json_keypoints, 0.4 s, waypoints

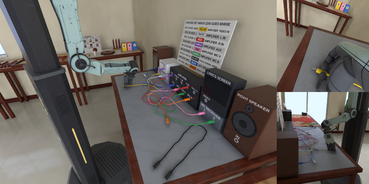R 395 87 797, -21 21 -96, 71 71 0, 0, tips 23 43 128, 26 66 130, 8 52 84, -14 49 75. Base. Camera -220 -746 1310, 59 65 -49, 71 -70 -6
{"arm": {"points": [420.1, 61.5, 911.6, 388.0, 79.6, 797.0, 402.1, 93.8, 797.0], "thumb": [22.8, 42.7, 127.8], "index": [25.8, 65.8, 130.0], "middle": [8.2, 52.3, 83.6], "ring": [-13.5, 48.6, 74.6]}, "base": [0.0, 0.0, 0.000]}

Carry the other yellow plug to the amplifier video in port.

{"arm": {"points": [427.1, 41.4, 951.9, 394.5, 58.9, 837.3, 410.2, 72.2, 836.7], "thumb": [23.8, 50.7, 123.8], "index": [26.8, 57.8, 126.0], "middle": [8.2, 52.1, 77.2], "ring": [-13.5, 49.7, 69.8]}}
